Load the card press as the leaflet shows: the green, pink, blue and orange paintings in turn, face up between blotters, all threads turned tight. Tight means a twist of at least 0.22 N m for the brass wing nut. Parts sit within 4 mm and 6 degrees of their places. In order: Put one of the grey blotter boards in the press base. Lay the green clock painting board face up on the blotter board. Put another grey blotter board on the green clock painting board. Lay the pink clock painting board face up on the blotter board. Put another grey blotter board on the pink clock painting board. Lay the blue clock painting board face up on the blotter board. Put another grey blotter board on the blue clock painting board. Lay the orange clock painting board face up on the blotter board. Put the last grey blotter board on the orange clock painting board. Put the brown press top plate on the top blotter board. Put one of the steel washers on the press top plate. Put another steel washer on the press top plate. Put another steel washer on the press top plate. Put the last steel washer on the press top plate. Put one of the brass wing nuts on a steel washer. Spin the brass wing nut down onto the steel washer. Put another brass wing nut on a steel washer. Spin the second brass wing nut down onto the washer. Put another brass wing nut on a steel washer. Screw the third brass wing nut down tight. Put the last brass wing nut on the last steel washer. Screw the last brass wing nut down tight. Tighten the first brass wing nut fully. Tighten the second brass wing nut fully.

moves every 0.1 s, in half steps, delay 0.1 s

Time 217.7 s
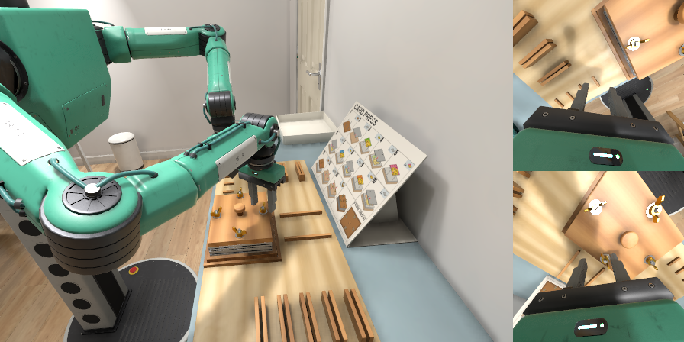C531 R496613390500600500421500561046e444553312 L470612440501600500442500418038e456522524

R496500518 L481504548500396500500e480508542
L482504544500402500500
L484504539500416500500
L487502529500436502500
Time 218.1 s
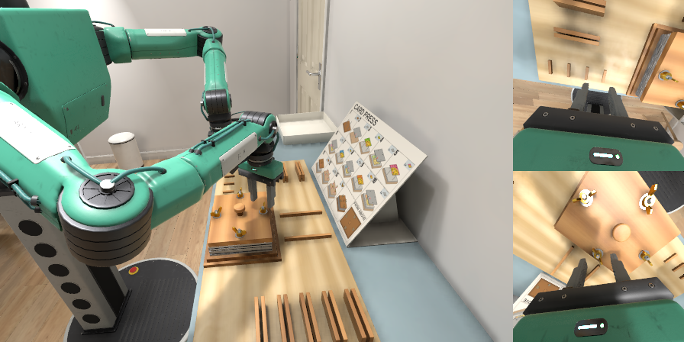C531 R496613394500600500420500561046e446554316 L466613450501600499512499401038e451524534

L492500519502460500500
L495500510502480500500
hold
hold
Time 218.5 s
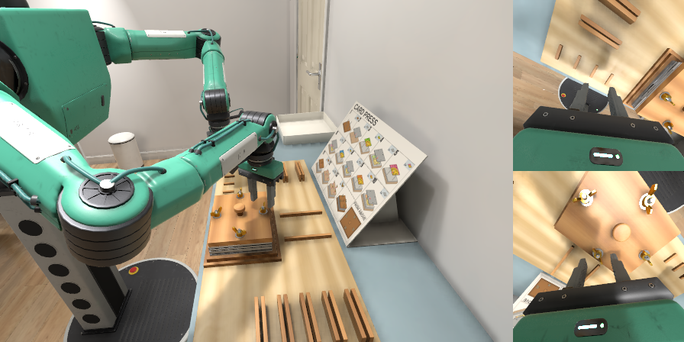C531 R496613394500600500420500561046e446554316 L465613454501600500537500407038e449526539

L498498500500500500500
hold
R498502500500500500497
R498510498
R496516498500502500497
